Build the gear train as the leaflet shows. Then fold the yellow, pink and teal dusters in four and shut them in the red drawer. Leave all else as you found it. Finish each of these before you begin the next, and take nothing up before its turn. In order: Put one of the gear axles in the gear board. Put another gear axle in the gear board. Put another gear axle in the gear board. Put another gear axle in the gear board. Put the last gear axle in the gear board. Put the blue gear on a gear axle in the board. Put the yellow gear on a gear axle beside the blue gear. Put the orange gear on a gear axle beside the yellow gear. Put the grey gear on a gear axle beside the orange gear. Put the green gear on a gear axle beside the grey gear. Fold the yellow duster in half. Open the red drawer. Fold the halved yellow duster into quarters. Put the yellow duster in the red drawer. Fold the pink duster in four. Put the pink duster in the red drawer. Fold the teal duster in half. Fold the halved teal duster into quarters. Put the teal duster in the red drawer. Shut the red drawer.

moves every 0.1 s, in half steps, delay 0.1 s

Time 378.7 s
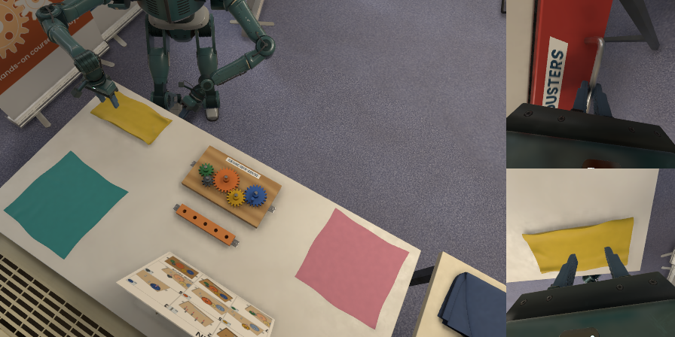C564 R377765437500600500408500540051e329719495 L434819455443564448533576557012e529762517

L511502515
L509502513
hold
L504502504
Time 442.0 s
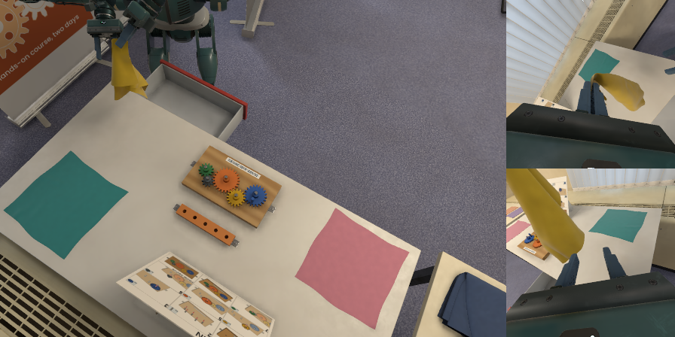C564 R385725456508543410400500491046e307706519 L414681426438556445501571571003e489684508

hold
hold
hold
hold
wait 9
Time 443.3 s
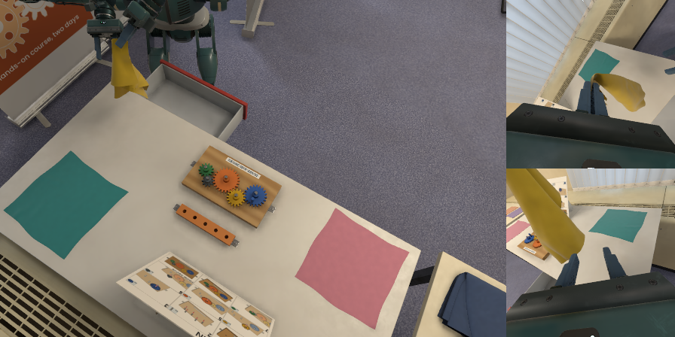C564 R385725456508543410400500491046e307706519 L414681426438556445501571571003e489684508

hold
hold
hold
hold
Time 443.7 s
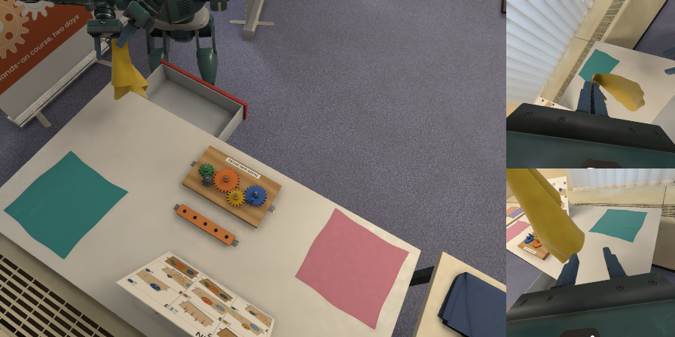C564 R385725456508543410400500491046e307706519 L414681426438556445501571571003e489684508

hold
hold
hold
hold
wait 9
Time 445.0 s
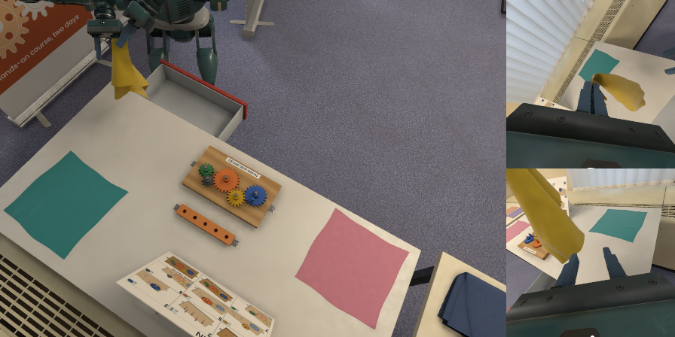C564 R385725456508543410400500491046e307706519 L414681426438556445501571571003e489684508

hold
hold
hold
hold
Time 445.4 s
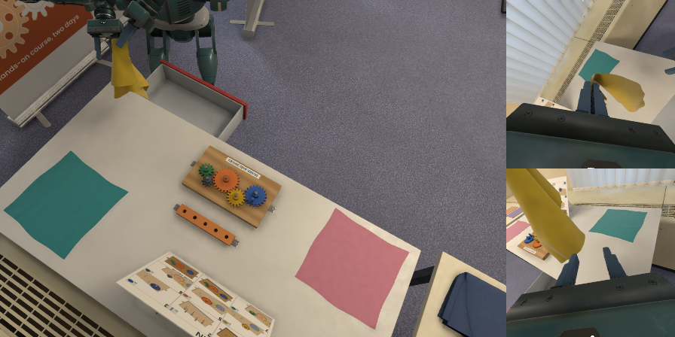C564 R385725456508543410400500491046e307706519 L414681426438556445501571571003e489684508

R498500500500496500500 L500500502500502500500
R494502500500492500500 L500502504500504500500
R488506499498486500500 L499504508500508500500
R484510499498480500500 L499506512500512500500
R480512496498472498500 L501508516500516500500
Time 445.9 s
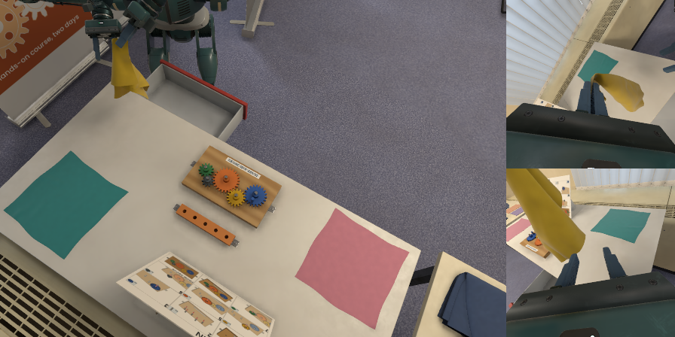C564 R384725456513543411401500486046e304709522 L414681427436556447503571571003e490685508

R476514498496468498503 L499510518500518500500
R474514500496466498500 L499510518500520500500
R474514500496466500500 L499510518500520500500
R474514500496466500500 L501508518500520500500
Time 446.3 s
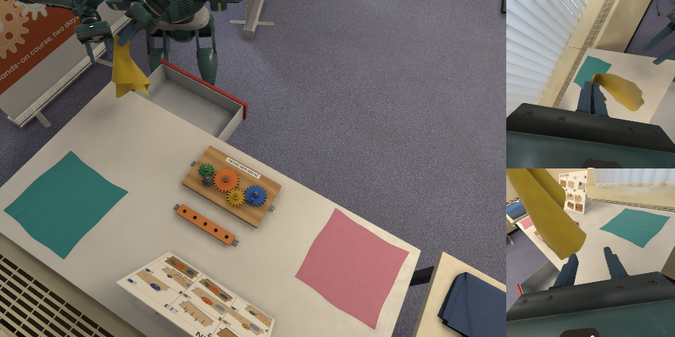C564 R379728455533541415406501465049e295719534 L414683430430556455512571570003e493687507

R476516502496466498500 L501510518500518500500
R474516502496466498500 L501508518500518500500
R474514502496466500500 L498510520500520500500
R474514502496464500500 L501510518500520500500
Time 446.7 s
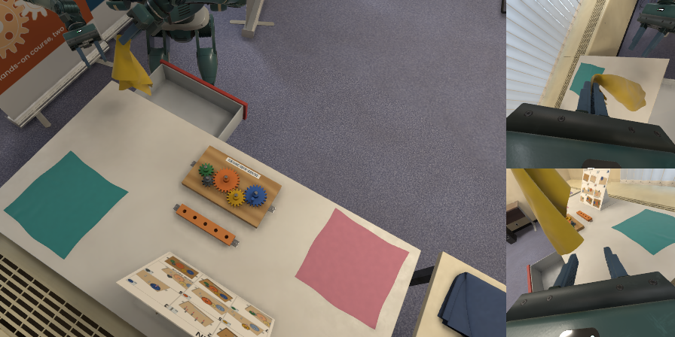C564 R374731456553538424418502443049e290727546 L413685434425556465522571567003e495690505

R478514502496464498500 L501510518500520500500
R484514505496464498500 L501510518500518500500
R493514508496466498500 L500510520500518500500
R505514510496466498500 L500510520500518500500
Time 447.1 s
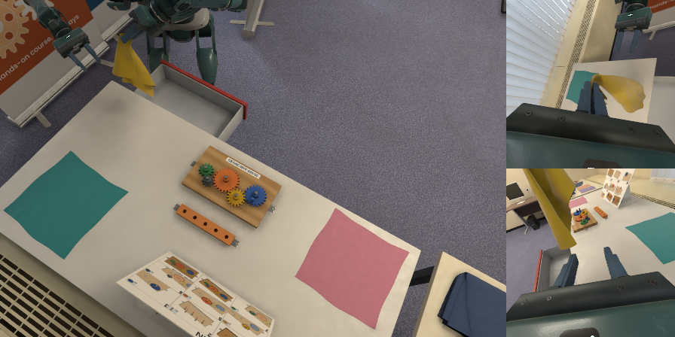C564 R369734456571535439435501424049e289730551 L413687438421556476531571563003e496693504

R515516511496464496503 L501510518500520500500
R525518512498464496500 L501510518500520500500
R529518512498466496500 L501510518502520500500
R533518515498466496500 L500510520502518500500
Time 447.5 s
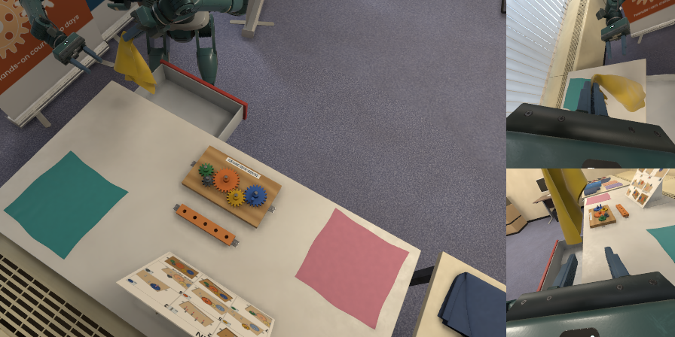C564 R371738458585532458455501411052e290729547 L414689442418556487539571558003e496696502

R531518514498466496500e513486461 L500510520500518500500
R531516514498466496500e511490459 L501510518498520500500
R529514514496466496500e513494459 L503510518500520500500
R529522514498466496500 L502510520500518500500
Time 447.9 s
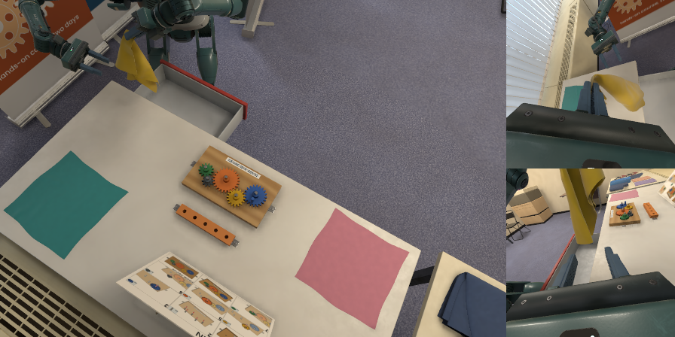C564 R378741461594529480479501402052e292727539 L414691446417556499547571553003e495698501

R527518514498466496500 L503510518500518500500
R525516512498470496500 L503508516500518500500
R519514510498476496500 L499508514500514500500
R513510507500484498500 L499506512500510500500
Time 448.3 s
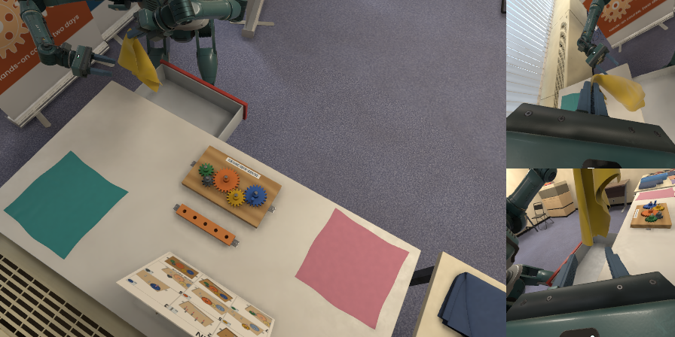C564 R383745464597526502502500400052e296727530 L414693450418556510553571546003e494700500

R510506505500490500500 L501504508500506498500
R506502502500494500500 L502502502500504498500
L500500500
hold
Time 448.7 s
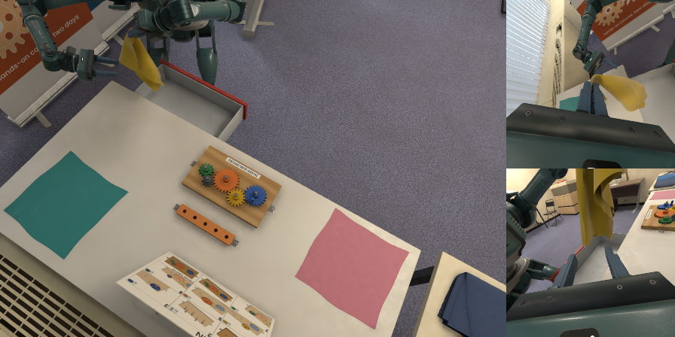C564 R386746465596525511512500401052e298728526 L414694452419556514556571543003e493700499

hold
hold
hold
hold
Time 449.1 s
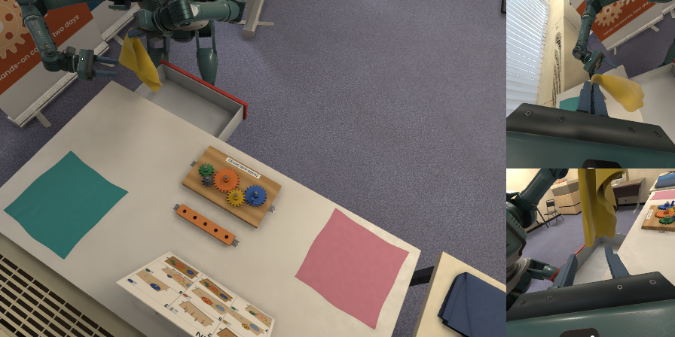C564 R386746465596525511512500401052e298728526 L414694452419556515556570543003e493700499

hold
hold
hold
hold
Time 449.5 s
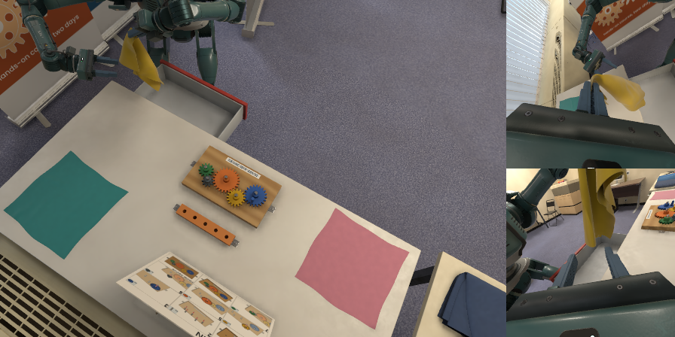C564 R386746465596525511512500401052e298728526 L414694452419556515556570543003e493700499

hold
hold
hold
hold
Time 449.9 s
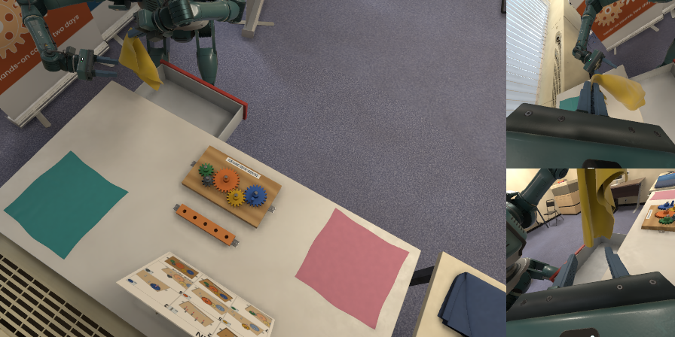C564 R386746465596525511512500401052e298728526 L414694452419556514556570543003e493700499

hold
hold
hold
hold
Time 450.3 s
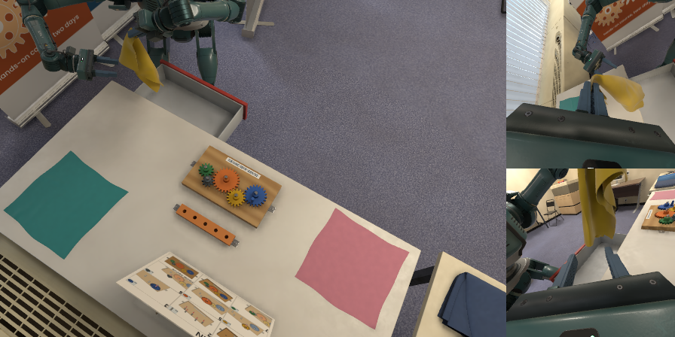C564 R386746465596525511512500401052e298728526 L414694452419556514556570543003e493700499

hold
hold
hold
hold
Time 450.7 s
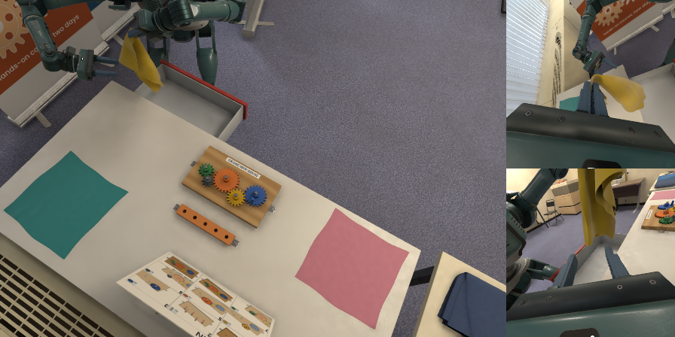C564 R386746465596525511512500401052e298728526 L414694452419556514556570543003e493700499

hold
hold
hold
hold
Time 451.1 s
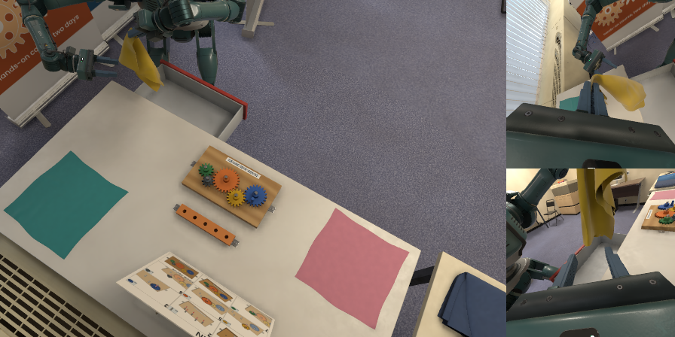C564 R386746465596525511512500401052e298728526 L414694452419556514556570543003e493700499

hold
hold
hold
hold
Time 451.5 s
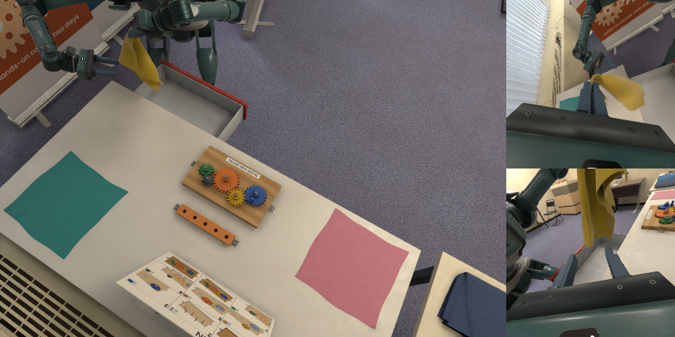C564 R386746465596525511512500401052e298728526 L414694452419556514556570543003e493700499

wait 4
R508502503500496500500
R518502505500494500500
R532502506500488500500
R540502507500484500500
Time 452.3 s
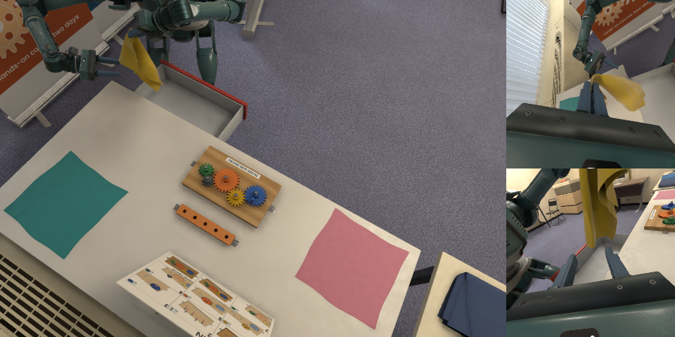C564 R388747466596525514515500401052e298728524 L414694452419556514556570543003e493700499

R542502507500484500500
R539502509500486500497
R533504509500492500500
R529504508
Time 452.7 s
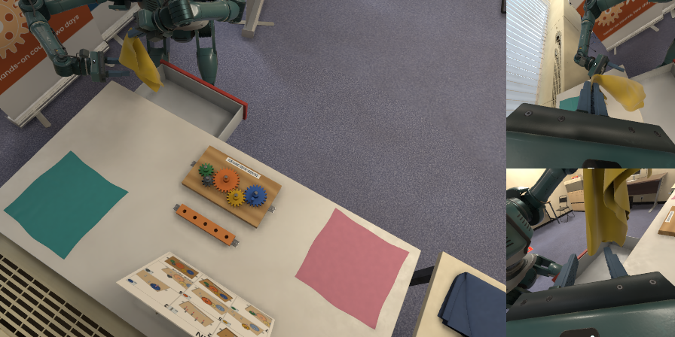C564 R396747468594525525526500403049e303728517 L414694452419556514556570543003e493700499

R528504506e509494489
R526504506500500500497
R526506506
R525506508
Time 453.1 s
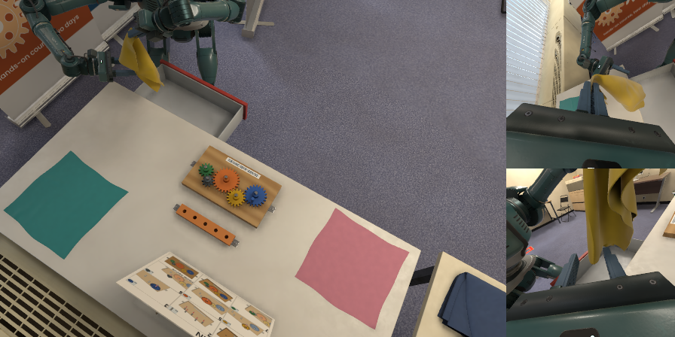C564 R402748469594525525526500403046e305727515 L414694452419556514556570543003e493700499

R524504506
R522504506500500500492
R514504503
R506502502
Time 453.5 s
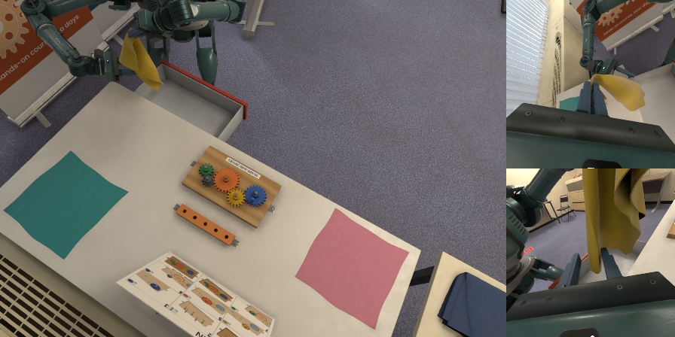C564 R407749471594525525526500403038e306727513 L414694452419556514556570543003e493700499

R502500500
hold
R500500500500500500493
hold
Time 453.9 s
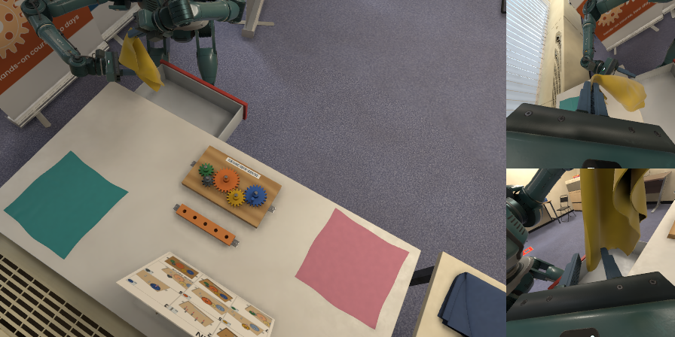C564 R407749471594525525526500403033e306728513 L414694452419556514556570543003e493700499

R500500500500500500493
hold
hold
hold
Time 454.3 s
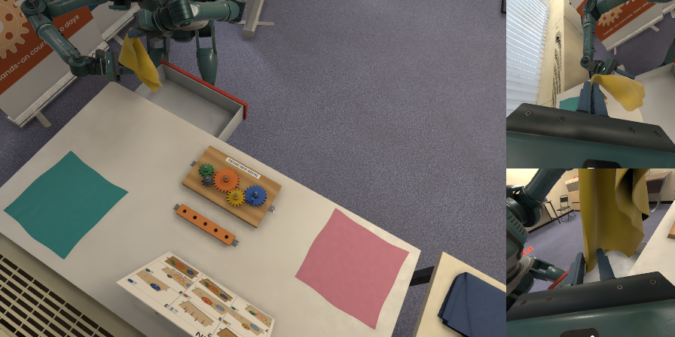C564 R407749471594525525526500403024e306728513 L414694452419556514556570543003e493700499

hold
hold
hold
hold
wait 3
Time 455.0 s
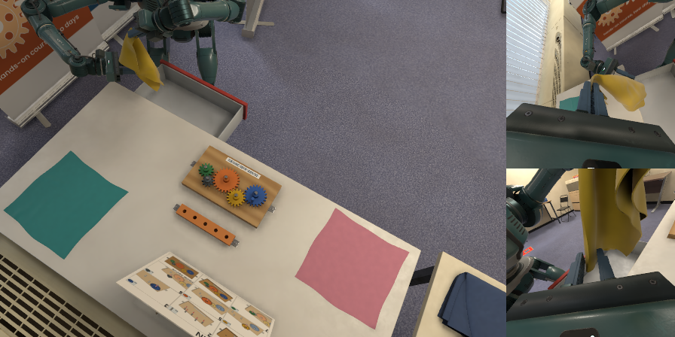C564 R407749471594525525526500403024e306728513 L414694452419556514556570543003e493700499

hold
hold
hold
hold
